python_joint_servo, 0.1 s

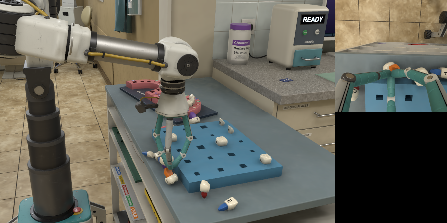R joints 91 102 -101 100 -93 78 116, 327 -569 58, 0 0 -100, 47 89 -1, 0, tips 0 -6 200, 5 3 200, -6 3 200. Torso joints 365. Base. Camera 66 -1328 527, 29 88 -37, 95 -31 2
arm.servo_j([1.584, 1.782, -1.764, 1.751, -1.617, 1.365, 2.029])
arm.gripper.move(0.000)
arm.move_thumb(0.000, -0.006, 0.200)
arm.move_index(0.005, 0.003, 0.200)
arm.move_middle(-0.006, 0.003, 0.200)
torso.move(0.365)
base.move(0.000, 0.000, 0.000)

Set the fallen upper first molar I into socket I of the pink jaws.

arm.servo_j([1.573, 1.792, -1.776, 1.784, -1.626, 1.342, 2.054])
arm.move_thumb(0.000, -0.002, 0.198)
arm.move_index(-0.002, -0.001, 0.197)
arm.move_middle(0.002, -0.001, 0.197)
